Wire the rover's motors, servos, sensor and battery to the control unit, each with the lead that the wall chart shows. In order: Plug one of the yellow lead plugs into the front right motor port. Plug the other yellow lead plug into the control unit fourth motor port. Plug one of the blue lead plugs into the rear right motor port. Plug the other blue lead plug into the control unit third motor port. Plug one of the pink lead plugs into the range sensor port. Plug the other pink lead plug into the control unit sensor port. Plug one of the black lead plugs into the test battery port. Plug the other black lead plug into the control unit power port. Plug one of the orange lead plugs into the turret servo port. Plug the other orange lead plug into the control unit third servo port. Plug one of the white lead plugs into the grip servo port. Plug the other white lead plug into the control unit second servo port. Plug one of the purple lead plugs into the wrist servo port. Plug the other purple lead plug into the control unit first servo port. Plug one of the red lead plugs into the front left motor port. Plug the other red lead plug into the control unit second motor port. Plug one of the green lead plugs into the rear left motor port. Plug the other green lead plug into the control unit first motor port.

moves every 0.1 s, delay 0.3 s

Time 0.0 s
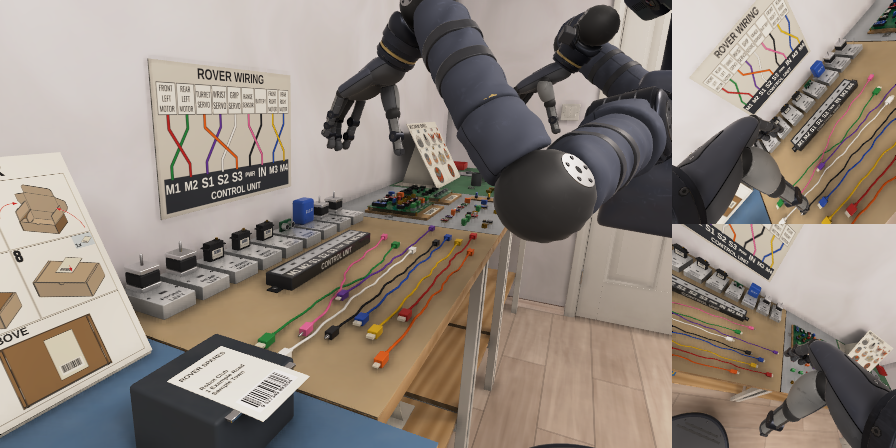C515 R603512498500600500429500571096t515488623i521606624m504606625r487607622l472604602e651461556 L513518433500600500571500429096t515512623i521394624m504394625r487393622l472396602e552524362

hold
R500498500 L500498500
R500494500e500494500 L500494500e500494500
R500488500e500487500 L500488500e500488500
R501482500e500482500 L501482500e500482500
R501478500e501480500 L501478500e499478500
R500475500e501478500 L501474500e498476501
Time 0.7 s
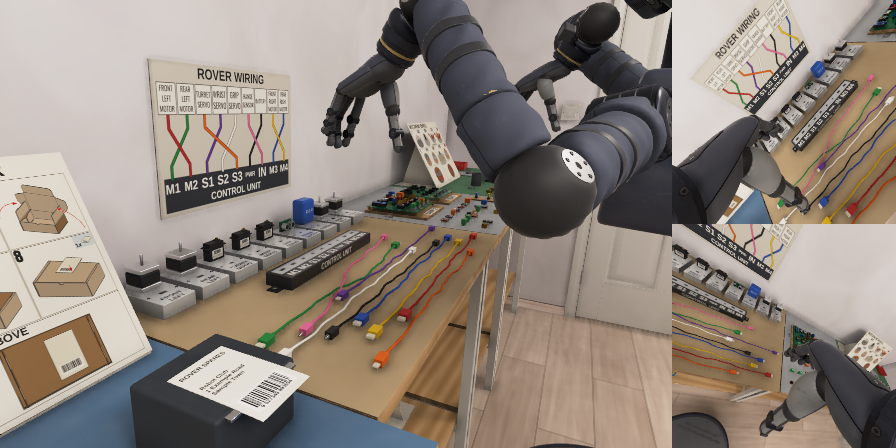C515 R603509498500600500429500571096t515488623i521606624m504606625r487607622l472604602e651458556 L513515433500600500571500429096t515512623i521394624m504394625r487393622l472396602e552521362

R500475500e501478500 L500475500e499476501
R500478500e500479500 L500478500e500478500
R500481500e500480500 L500481500e501480500
R500481500e500480500 L500480500e500480500
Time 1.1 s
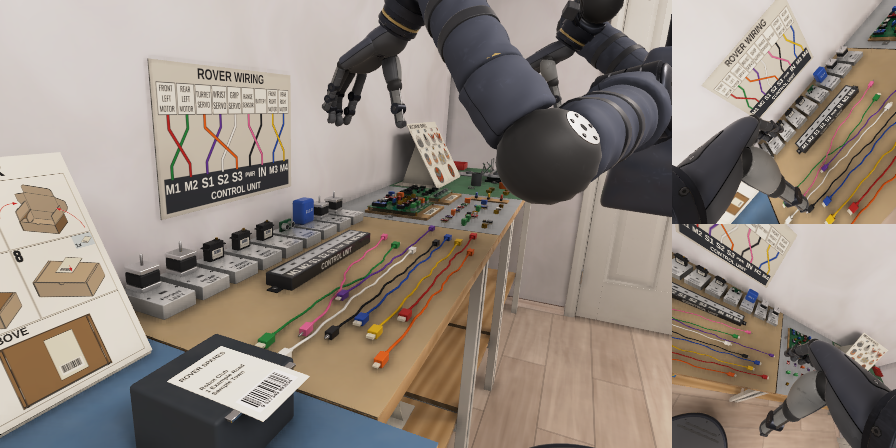C515 R603500498500600500429500571096t515488623i521606624m504606625r487607622l472604602e651452556 L513506433500600500571500429096t515512623i521394624m504394625r487393622l472396602e551514362

R501481500e500480500 L500480500e500481500
R501479500e500480500 L500479500e500480500
R500480500e500480500 L500480500e500480500
R500480500e500480500 L500480500e500480500
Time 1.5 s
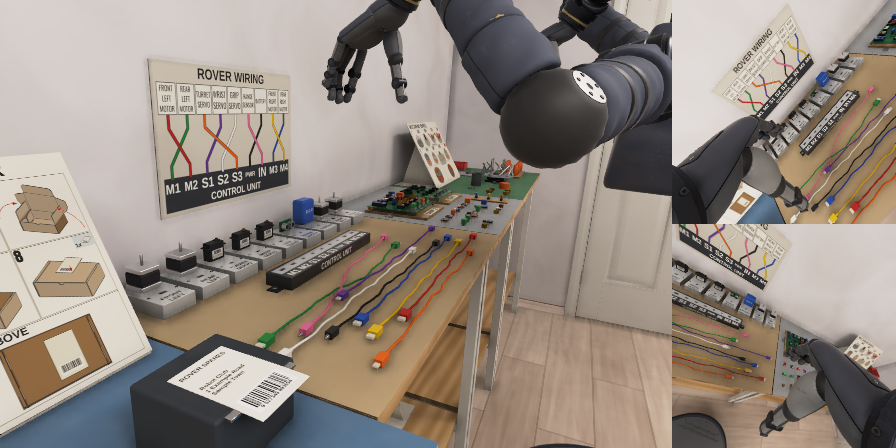C515 R603491498500600500429500571096t515488623i521606624m504606625r487607622l472604602e651440556 L513496433500600500571500429096t515512623i521394624m504394625r487393622l472396602e551503362

R500481500e500480500 L501481500e500481500
R500480500e500480500 L501481500e500481500
R501480500e500481500 L500480500e500480500
R501481500e500481501 L500480500e500480500
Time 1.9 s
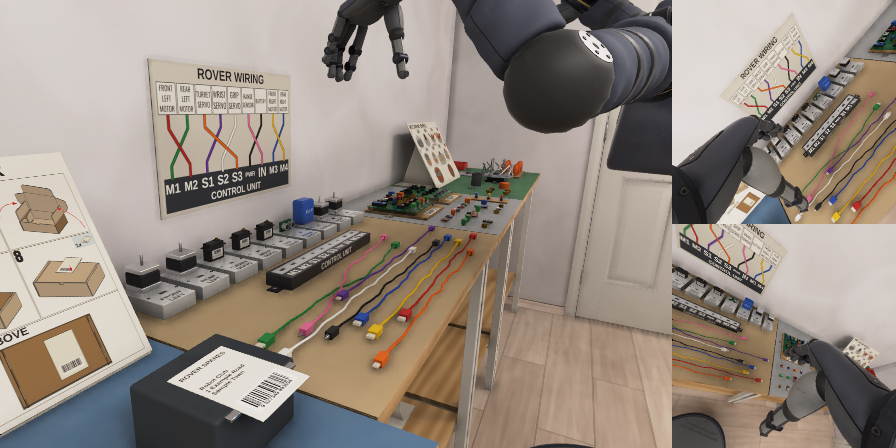C515 R603482498500600500429500571096t515488623i521606624m504606625r487607622l472604602e651432556 L513488433500600500571500429096t515512623i521394624m504394625r487393622l472396602e551494362

R500482500e499481501 L500481500e500481500
R500480501e500480500 L500480500e500480500
R500480500e500480500 L500480500e500480500
R500482500e499481500 L501482501e501482500
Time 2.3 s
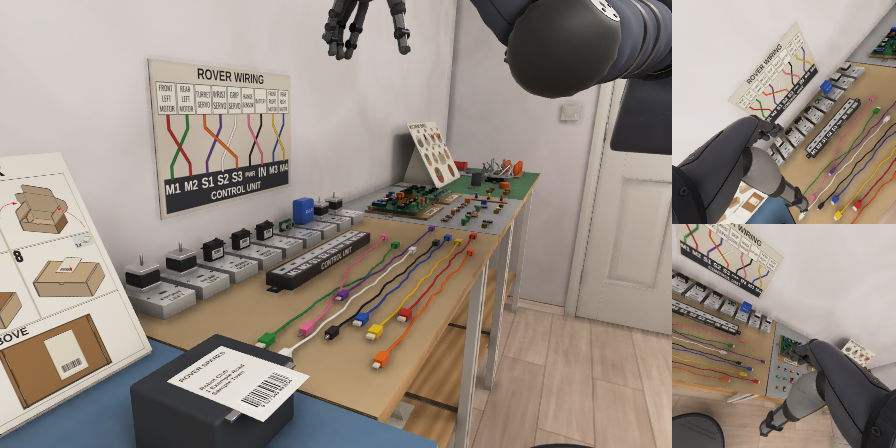C515 R603474498500600500429500571096t515488623i521606624m504606625r487607622l472604602e651424556 L513480433500600500571500429096t515512623i521394624m504394625r487393622l472396602e551486362

R500487500e498483501 L501487500e502486499
R500493500e499489501 L500493500
R500498500
hold
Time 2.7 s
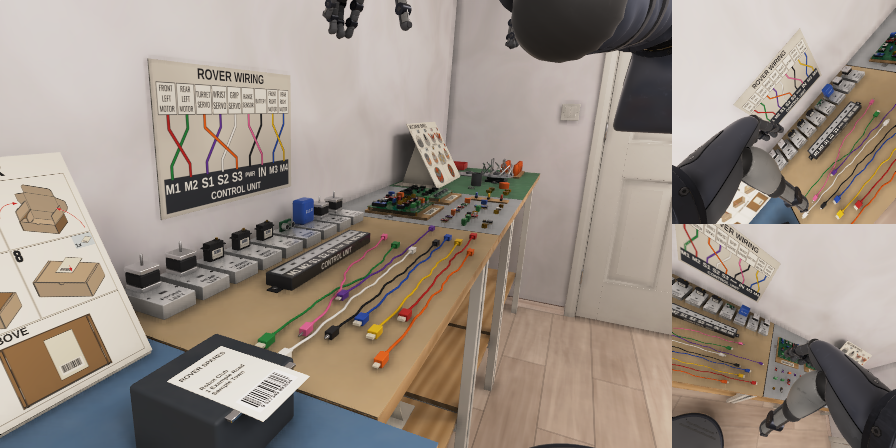C515 R603467498500600500429500571096t515488623i521606624m504606625r487607622l472604602e651417556 L513473433500600500571500429096t515512623i521394624m504394625r487393622l472396602e551480362

hold
hold
hold
B500500503
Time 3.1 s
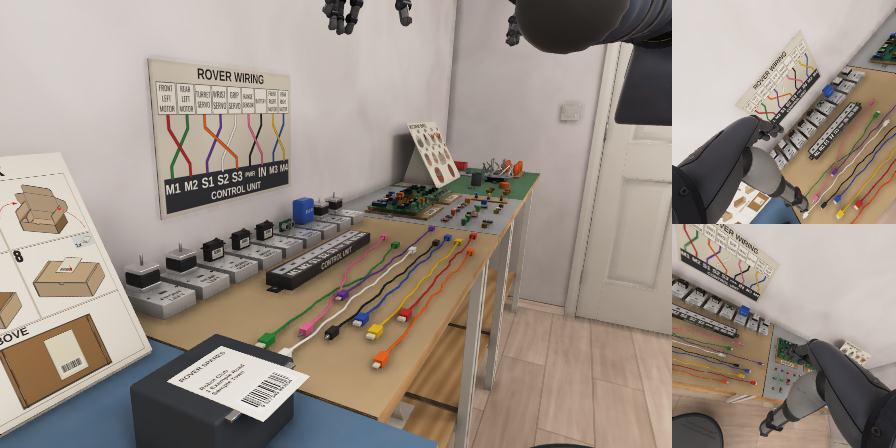C515 R603466498500600500429500571096t515488623i521606624m504606625r487607622l472604602e650415556 L513472433500600500571500429096t515512623i521394624m504394625r487393622l472396602e552478362

B499500509
L500500500 B498500519
B497500529
L501500498 B497500539
L501500497 B496500547
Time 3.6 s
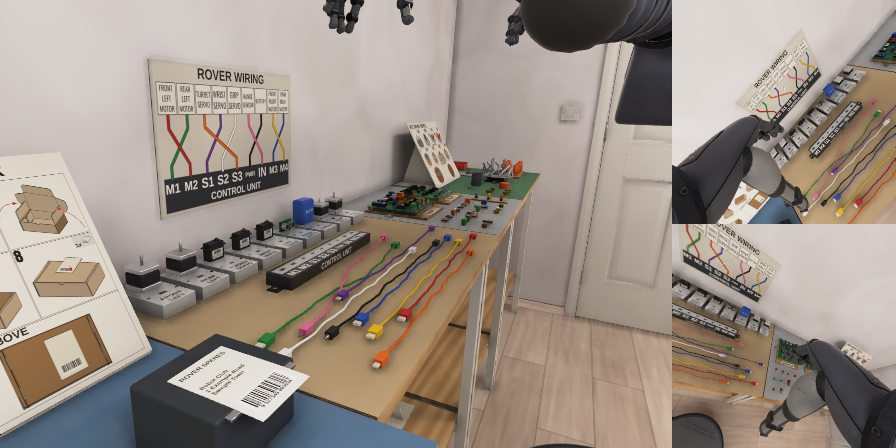C515 R602466497500600500427500569096t515488623i521606624m504606625r487607622l472604602e648415555 L513472429500600500572500431096t515512623i521394624m504394625r487393622l472396602e554478359

R500500499 B495500555
B494500562
B494500568
L501499499 B493500573
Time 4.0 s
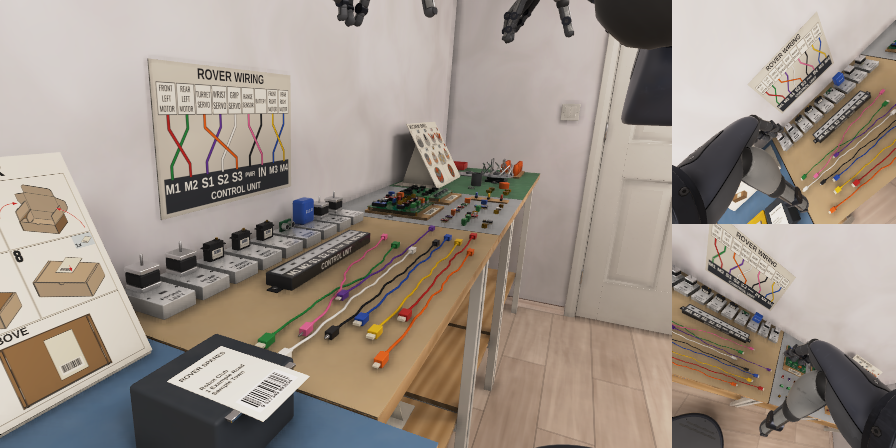C515 R598466489500600500420500560096t515488623i521606624m504606625r487607622l472604602e639415553 L518472412500600500580500440096t515512623i521394624m504394625r487393622l472396602e564478349

B493499577
B493499581
B493499583
L501500500 B492499583
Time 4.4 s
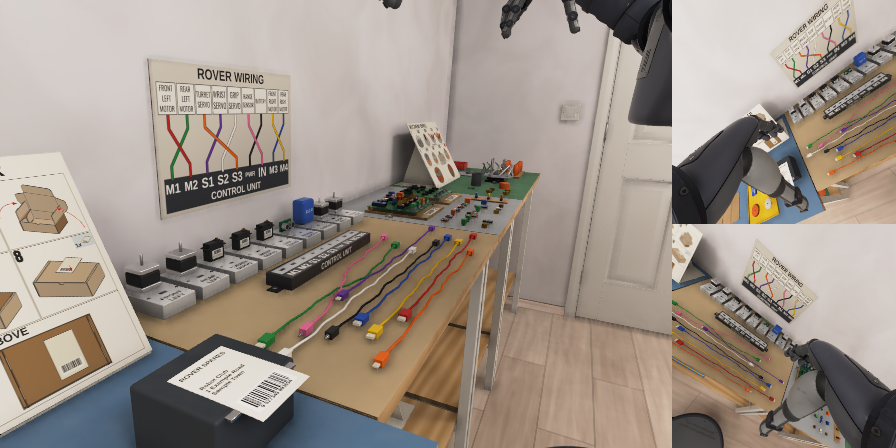C515 R593466474500600500410500543096t515488623i521606624m504606625r487607622l472604602e621415545 L530472381500600500590500457096t515512623i521394624m504394625r487393622l472396602e587478330

B492499583
R501499500 B493499581
B493499578
B493499574
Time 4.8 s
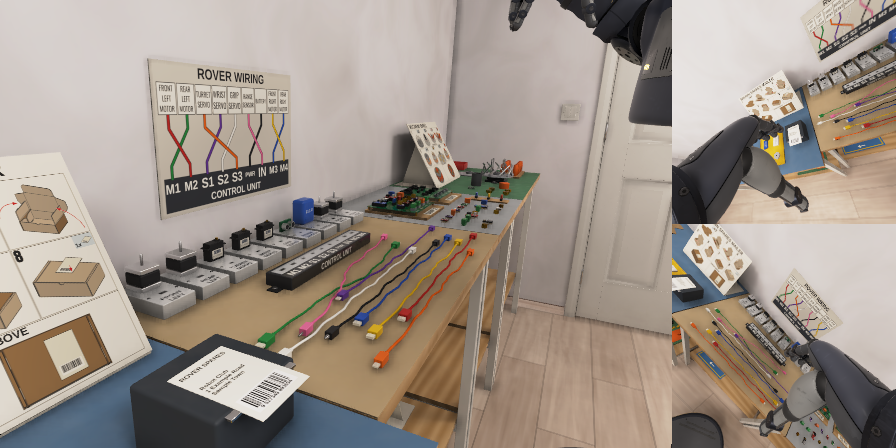C515 R591466454500600500402500520096t515488623i521606624m504606625r487607622l472604602e601415531 L553472350500600500598500480096t515512623i521394624m504394625r487393622l472396602e620478314

B493499570
B494500564
L500499501 B495500557
L499499501 B496500549
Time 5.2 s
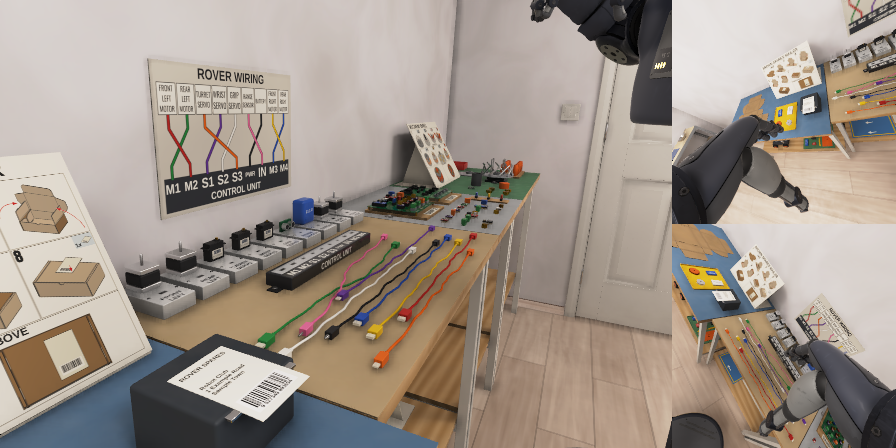C515 R595466435500600500400500494096t515488623i521606624m504606625r487607622l472604602e584415508 L584472324500600500600500506096t515512623i521394624m504394625r487393622l472396602e662478306

B497500541
L498500501 B497500532
B498500523
R500500502 B499500513
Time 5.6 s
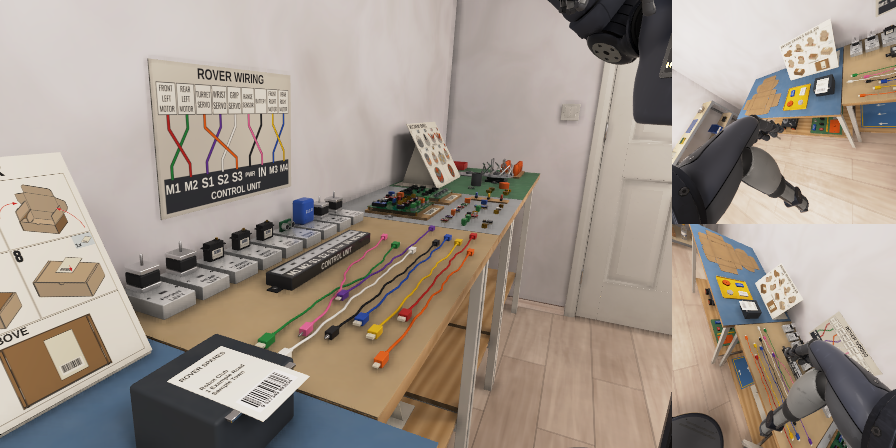C515 R599466424500600500402500479096t515488623i521606624m504606625r487607622l472604602e577415495 L605472312500600500598500520096t515512623i521394624m504394625r487393622l472396602e685478307

L499500502 B502500507
L498500502 B511500511
B525500524
L497501498 B539501538
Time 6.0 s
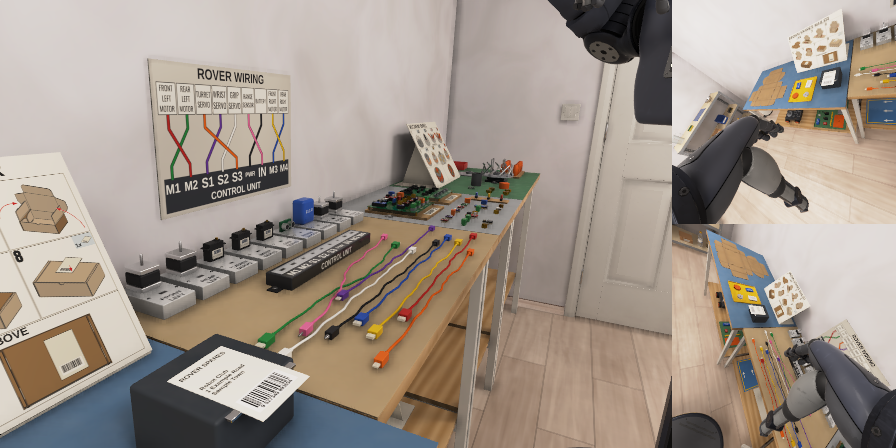C515 R601466421500600500403500475096t515488623i521606624m504606625r487607622l472604602e575415491 L611472309500600500597500525096t515512623i521394624m504394625r487393622l472396602e692478307

B551502549
R495502495 B558503555
B561503557
L501500499 B559503556
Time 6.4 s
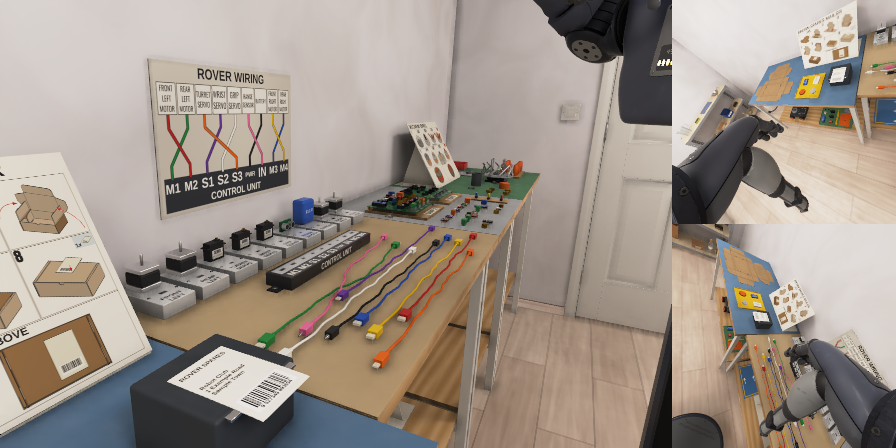C515 R592466413500600500406499467096t515488623i521606624m504606625r487607622l472604602e563415482 L611471303500600500595500533096t515512623i521394624m504394625r487393622l472396602e691478306

B553502550
B543502541
B530501529
B515501514
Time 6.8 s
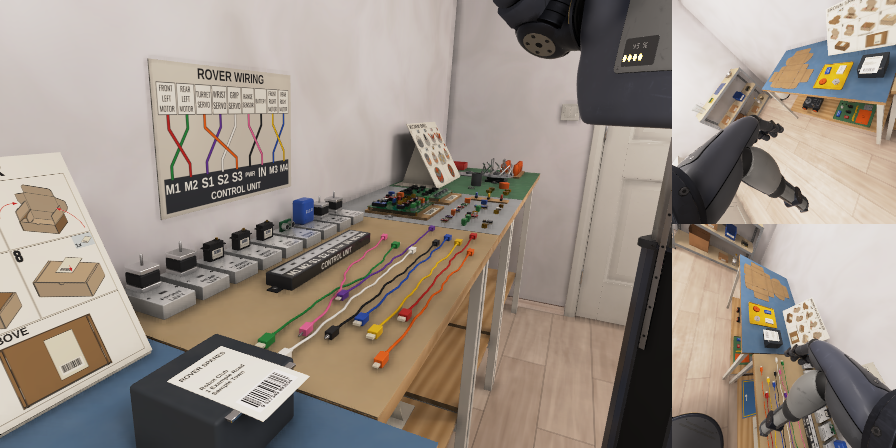C515 R572466388500600500413500451096t515488623i521606624m504606625r487607622l472604602e530415449 L611472283500600500587500549096t515512623i521394624m504394625r487393622l472396602e690478302

R503498504 L502498504 B504500500
B500500491
B499500484
B499500477
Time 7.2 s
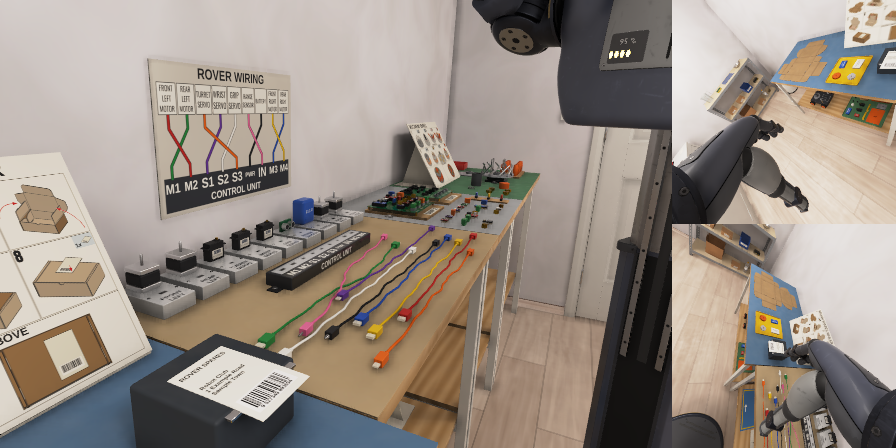C515 R567466379500600501416501446096t515488623i521606624m504606625r487607622l472604602e522415439 L612472277500600501584499554096t515512623i521394624m504394625r487393622l472396602e690478301

R497501499 B500500470
B500500464
L499500501 B500500458
B500500452
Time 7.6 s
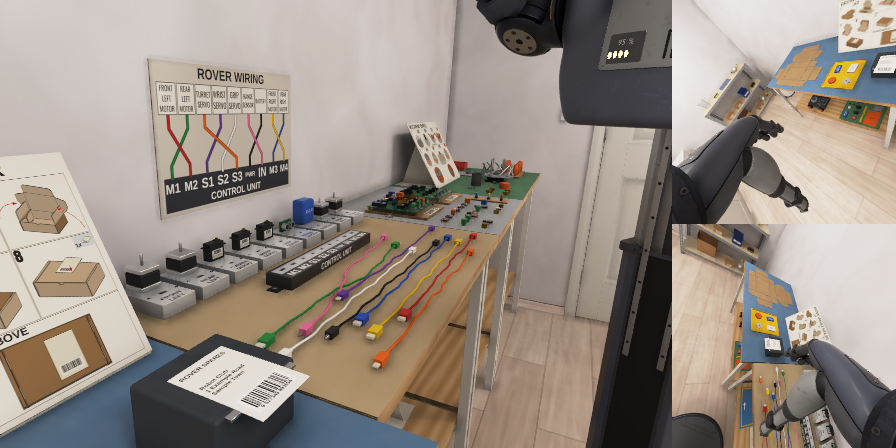C515 R566466384500600500413500450096t515488623i521606624m504606625r487607622l472604602e522415443 L605472279500600500587500550096t515512623i521394624m504394625r487393622l472396602e685478299

L500499502 B500500446
B500500441
B500500436
L499500500 B500500431
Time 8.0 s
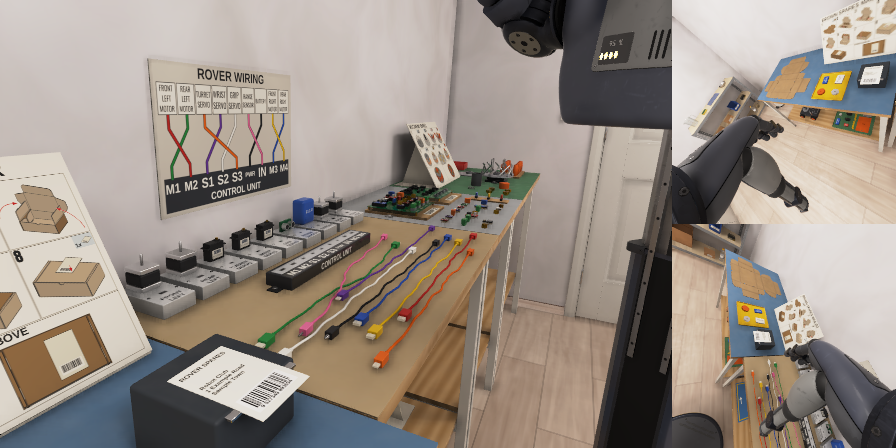C515 R561466392500600500408500462096t515488623i521606624m504606625r487607622l472604602e525415456 L586472284500600500592500538096t515512623i521394624m504394625r487393622l472396602e669478293

R500500501 B500500427
L500499502 B500500423
B500500420
R500500501 B500500418
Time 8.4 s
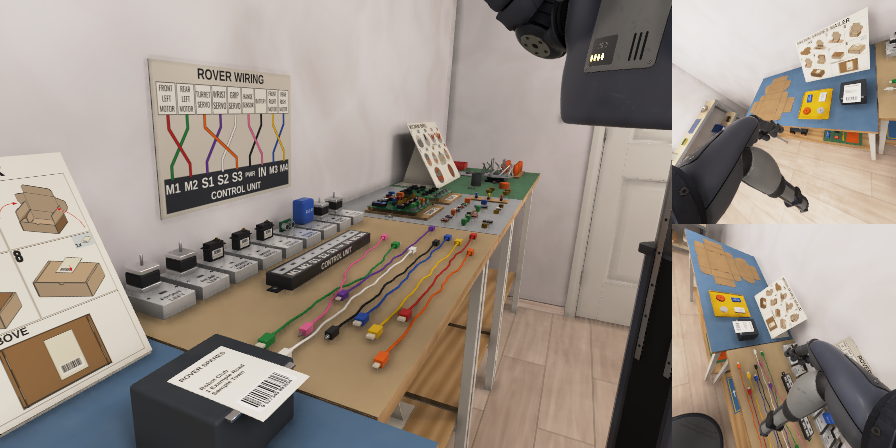C515 R555466408500600500401500483096t515488623i521606624m504606625r487607622l472604602e536415480 L555472296500600500599500517096t515512623i521394624m504394625r487393622l472396602e636477287

B500500416
B500500414
B500500413
B500500413
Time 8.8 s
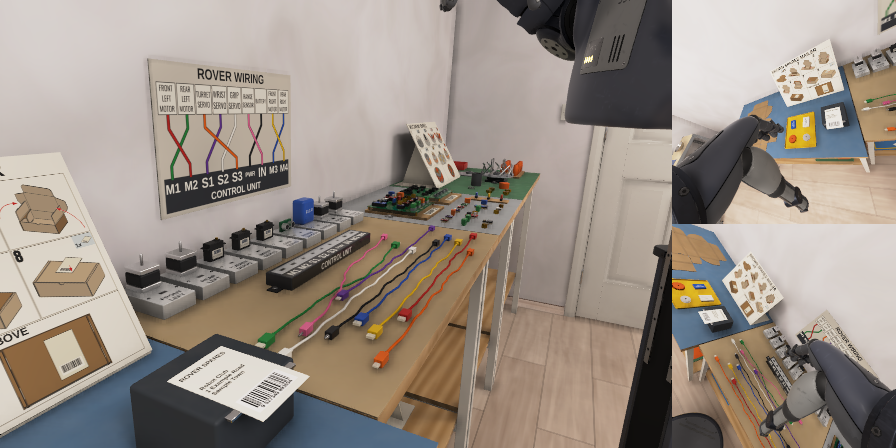C515 R553466424500600500400500504096t515488623i521606624m504606625r487607622l472604602e547415496 L530472315500600500600500496096t515512623i521394624m504394625r487393622l472396602e611477288

B500500413
B500500414
B500500416
B500500418
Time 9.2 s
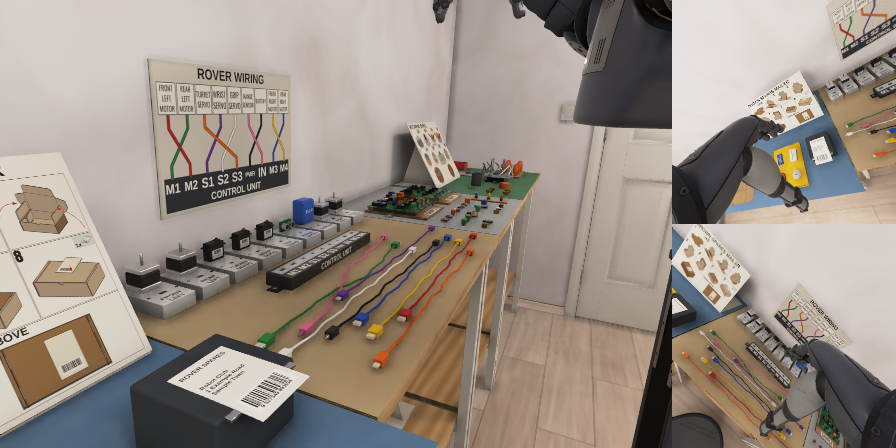C515 R556466446500600500405500532096t515488623i521606624m504606625r487607622l472604602e573415518 L503472348500600500595500467096t515512623i521394624m504394625r487393622l472396602e569477301

B500500421
B500500424
B500500428
B500500432
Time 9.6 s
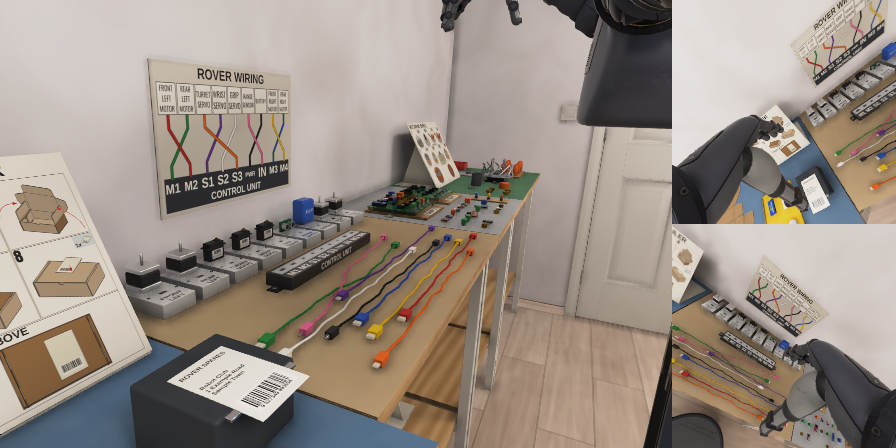C515 R562466461500600500415500552096t515488623i521606624m504606625r487607622l472604602e591415527 L489472377500600500585500448096t515512623i521394624m504394625r487393622l472396602e547477314

B500500437
B500500442
B500500448
L500500499 B500500454
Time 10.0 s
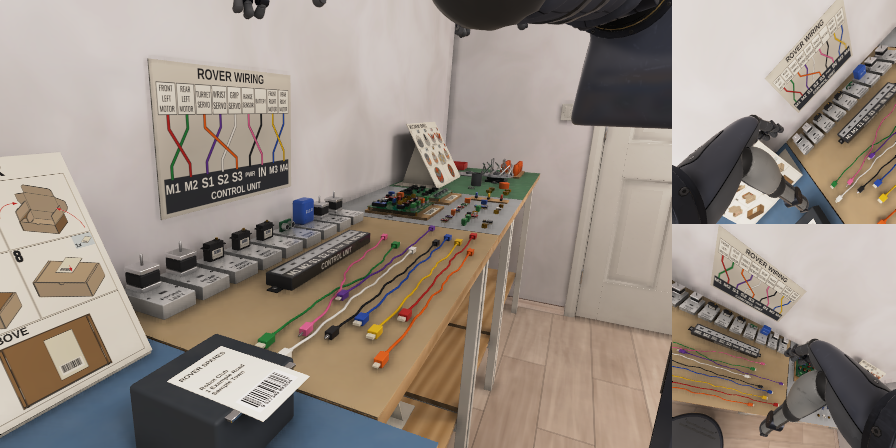C515 R572466476500600500429500570096t515488623i521606624m504606625r487607622l472604602e619415534 L481472410500600500571500430096t515512623i521394624m504394625r487393622l472396602e521477339

B500500460
B500500466
L500499499 B500500473
R499500499 B500500480
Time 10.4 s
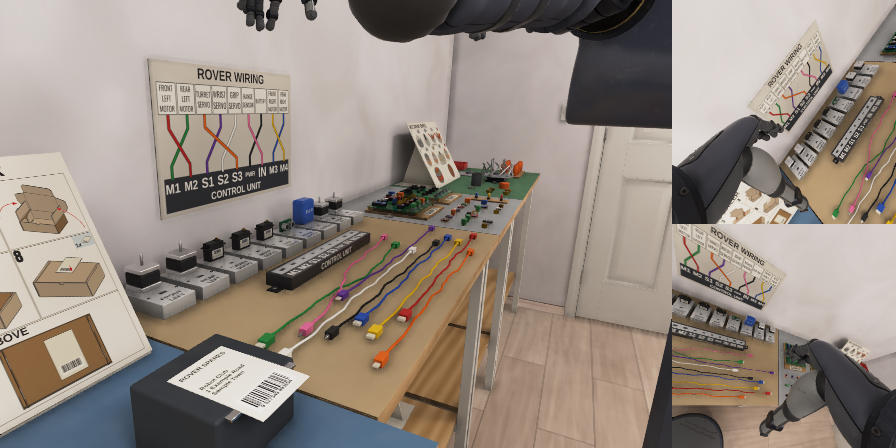C515 R579466483500600500438500579096t515488623i521606624m504606625r487607622l472604602e631415534 L481472429500600500562500421096t515512623i521394624m504394625r487393622l472396602e512477352

L500500499 B500500487
L500500498 B500500494
hold
hold
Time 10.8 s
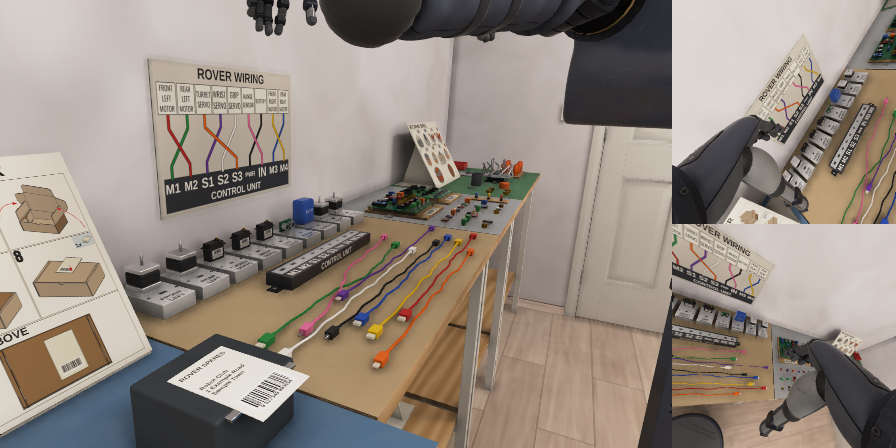C515 R583466487500600500445500583096t515488623i521606624m504606625r487607622l472604602e641415533 L481472441500600500555500417096t515512623i521394624m504394625r487393622l472396602e505477363

hold
hold
hold
Li499500500m500504500
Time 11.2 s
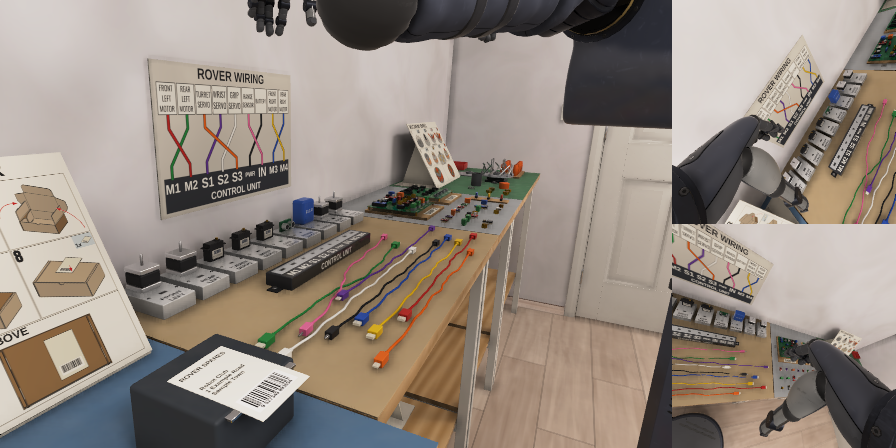C515 R583466487500600500445500583096t515488623i521606624m504606625r487607622l472604602e641415533 L481472441500600500555500417096t515512623i521394624m504394625r487393622l472396602e505478363

Li498500500m500524497r500516501l500505502
Li496500500m501550480r500543492l502529507
Li495500500m502553457r502561465l506557491
Lm502531458r503545448l507557463
Lm501511476l504530455
Ll500506469
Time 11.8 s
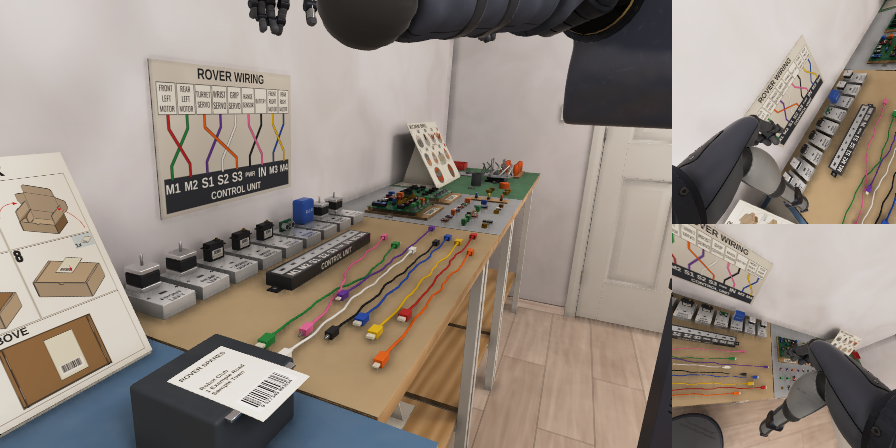C515 R583466486500600500445500583096t515488623i521606624m504606625r487607622l472604602e641415533 L481472440500600500555500417088t515512623i519395624m504424620r487415621l472407607e505478363

Lm500501495l500498489
L500501500t500498501i500502501r500500496l501499496
R504504507499499501500e511500504 L502509498500504500500t500490501i500511501
R509510516499498501500e525502511 L505520496500510499500t500488501i500512501
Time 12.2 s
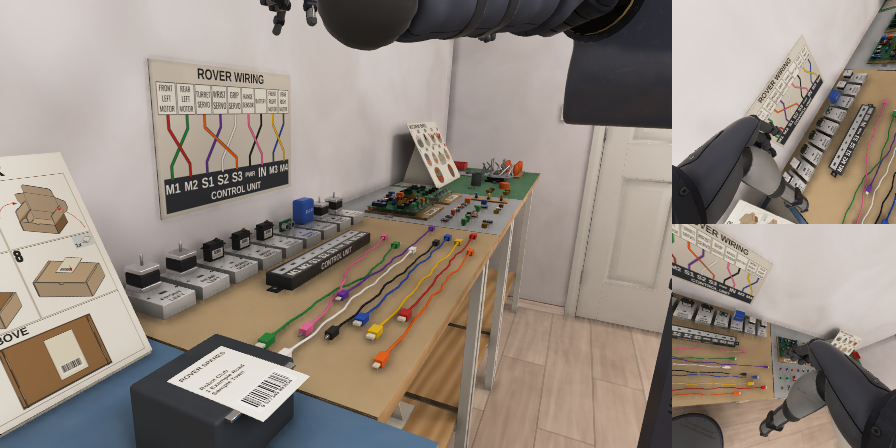C515 R583466487500600500445500583096t515488623i521606624m504606625r487607622l472604602e641415533 L481472440500600500555500417071t515512623i515396624m506456579r490460570l478462564e505478363

R515516526498496502500e537512519 L509534493500517499500t500487501i500511500
R519521533497495503500 L511544491500522499500i500510500
R522525541496494504500 L512553489500527498500i500511500
R524529546495493505500 L514558488500531498500t500497498i500511500
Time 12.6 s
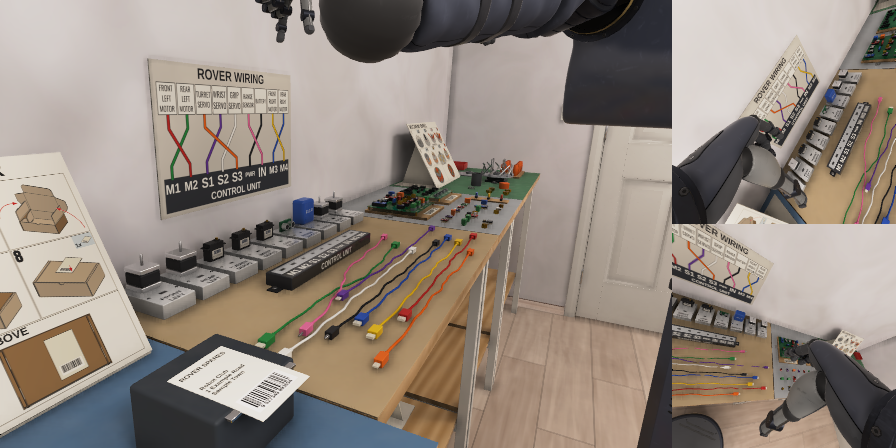C515 R584468489499600499444500583096t515488623i521606624m504606625r487607622l472604602e646415535 L482476439501600500549499413058t515505624i515407626m506456575r490460566l479461560e507482363

R526531549495493505500 L515556486500533498500t500492499i500511499
R528532549496493505500 L516549485500535498500t500490500i500511500e522517491
R528531549496493505500 L516538485500535498500t500489500i500505500e513498486
R527531548496493505500 L516528484499535498500t500489500i500504500e504483483
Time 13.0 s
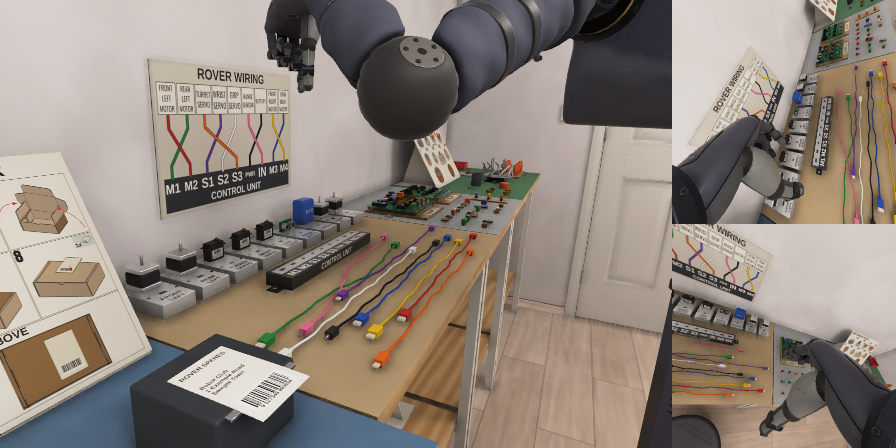C515 R594480508493599492435502576096t515488623i521606624m504606625r487607622l472604602e678438549 L488501434503600499507499400040t515494625i515422626m506456575r490460566l479461560e520504360

R526531549496493505500 L515519484499535498500t500490500e496476486
R526532549496492504500 L515512485498535498500t500496499i500508498m500500499e491472490
R526531550496492504500 L515508486498535498500t499500500i500501500m500500499e489469492
R525530549495493505500 L515506487498535498500t500496499i500503499e488472496
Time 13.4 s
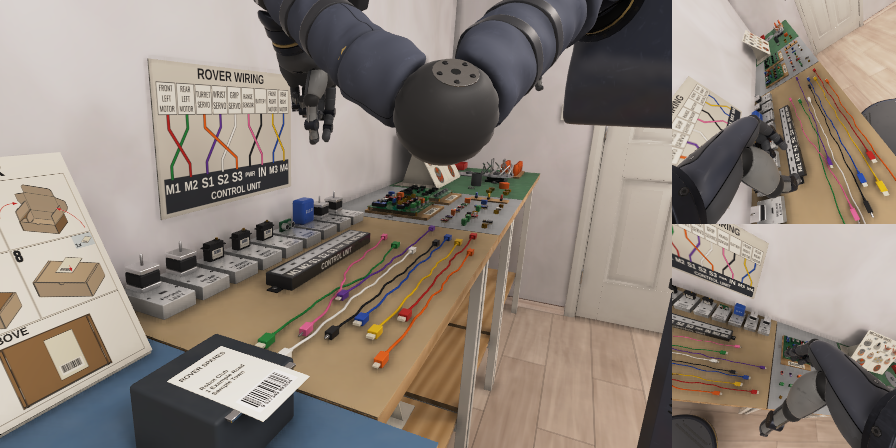C515 R604492526488598485428502570096t515488623i521606624m504606625r487607622l472604602e703454545 L494515428505600497463499407024t515482624i515429626m506456574r490460566l479461560e524503356

R523528544496494505500 L516510486498535498500t501483496i502514496m500500498r500500498l500500498e490485502
R520524538497495504500 L516516486498535499500t500499500i499499500m500500501r500499500l500501500e492494505
R516519530498496503500 L516525486498535499500t500494499i500505499m500500499r500499499l500500499
R511514522499497502500 L516533485497535499500t499507502i498491502m500500502r500500501l500500501
